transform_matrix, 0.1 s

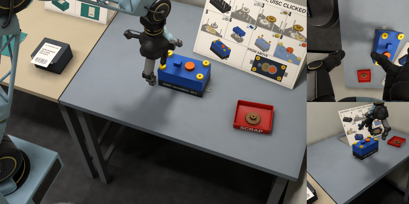R 569 -271 220, 0 0 -100, 100 0 0, 70, tips 0 -47 176, 30 124 157, 0 46 178, -30 124 157. Base. Camera -259 -683 1291, 52 28 -80, 39 -92 -6
matrix: 0.003 1.000 -0.003 0.569 1.000 -0.003 -0.003 -0.271 -0.003 -0.003 -1.000 0.220; gripper: 0.070; thumb: 0.000 -0.047 0.176; index: 0.030 0.124 0.157; middle: 0.000 0.046 0.178; ring: -0.030 0.124 0.157
base: 0.000 0.000 0.000

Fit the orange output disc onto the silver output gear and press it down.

done
